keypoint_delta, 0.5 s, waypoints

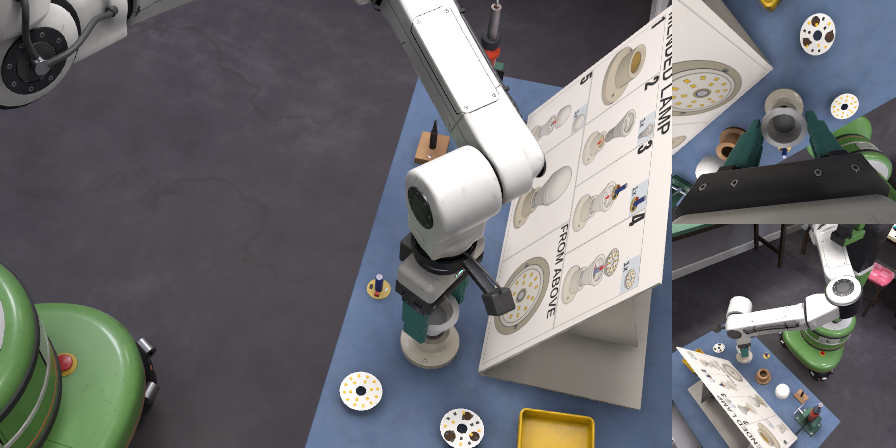R 111 1047 621, 0 100 0, -67 0 -75, 59. Camera 1126, 0 82 58, 100 0 0

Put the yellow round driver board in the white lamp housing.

R499488500507500506494500494
